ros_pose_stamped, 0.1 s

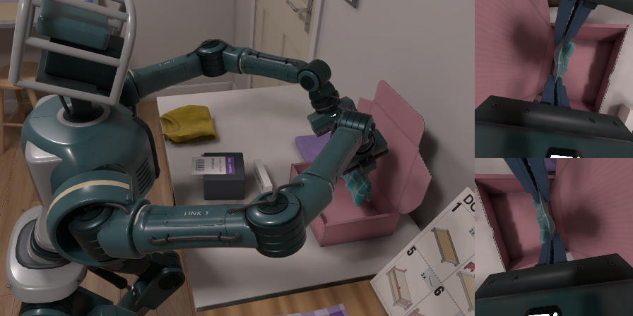R 640 -85 169, 42 31 -85, 89 0 45, 3. L 635 -4 172, 42 -33 -85, -90 0 -44, 3. Base. Camera 137 -807 830, 20 76 -61, 97 -23 3
right_pose: {position: {x: 0.6396, y: -0.0855, z: 0.1687}, orientation: {x: 0.652, y: 0.707, z: 0.270, w: 0.052}}
right_gripper: {position: 0.0029}
left_pose: {position: {x: 0.6348, y: -0.0040, z: 0.1721}, orientation: {x: -0.653, y: 0.705, z: -0.273, w: 0.042}}
left_gripper: {position: 0.0029}
base: {forward: 0.0000, left: 0.0000, turn_left: 0.000}

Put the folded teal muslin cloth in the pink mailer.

right_pose: {position: {x: 0.6488, y: -0.0858, z: 0.1591}, orientation: {x: 0.649, y: 0.706, z: 0.278, w: 0.058}}
right_gripper: {position: 0.0032}
left_pose: {position: {x: 0.6448, y: -0.0041, z: 0.1620}, orientation: {x: -0.651, y: 0.704, z: -0.279, w: 0.046}}
left_gripper: {position: 0.0018}
base: {forward: -0.0001, left: 0.0000, turn_left: 0.000}
